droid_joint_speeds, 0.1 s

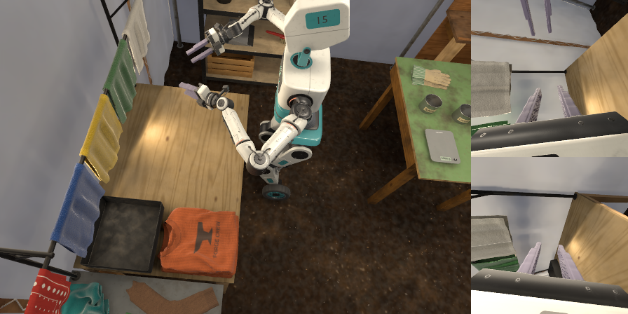R joints 81 50 -74 118 42 -44 -29, 600 -71 1104, 79 52 -33, -38 -2 -93, 44. L joints 92 62 -86 122 -137 37 -24, 591 136 1104, 82 -48 -33, -38 -1 -93, 43. Torso joints 336. Base. Camera 293 1076 2304, 1 -46 -89, -99 -13 6

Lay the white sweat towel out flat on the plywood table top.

[-0.33, -0.25, 0.09, -0.26, -0.87, 0.33, 0.14, 0.68, -0.47, 0.03, 0.22, -0.16, -1.02, -0.31, 0.33, 0.67, 0.000, 0.000, 0.000, 0.00]
